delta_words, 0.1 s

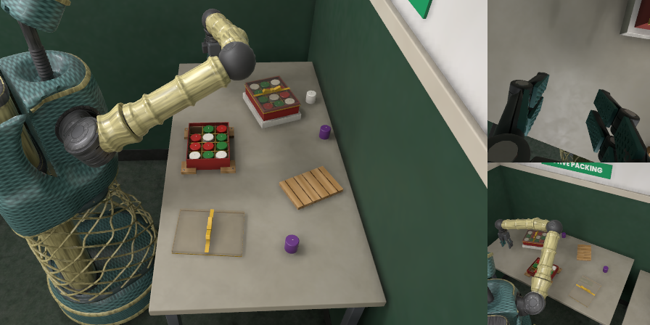R -118 978 1555, 0 100 1, 21 1 -98, 62. Base. Camera 1098, 1 71 71, 100 -1 0

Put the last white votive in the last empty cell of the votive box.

R right 54 up 9 near 9 cw 9 tipright 1 B500500500
